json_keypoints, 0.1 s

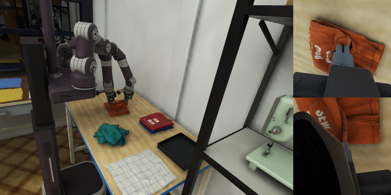R 322 54 85, 26 35 -90, -13 -91 -39, 3. L 455 56 78, 7 39 -92, -14 -91 -40, 2. Base. Camera -178 -1069 711, 55 73 -41, 82 -56 11
{"right": {"points": [291.2, 11.9, 193.4, 323.5, 64.4, 89.9, 320.5, 43.7, 80.9]}, "left": {"points": [446.5, 9.4, 188.6, 453.2, 46.3, 74.0, 456.3, 66.5, 82.9]}, "base": [0.0, 0.0, 0.000]}

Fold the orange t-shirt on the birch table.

{"right": {"points": [287.3, -10.4, 176.9, 320.8, 47.3, 76.6, 318.0, 29.5, 67.4]}, "left": {"points": [443.4, -9.7, 175.7, 450.9, 34.4, 63.8, 453.8, 52.7, 73.1]}}
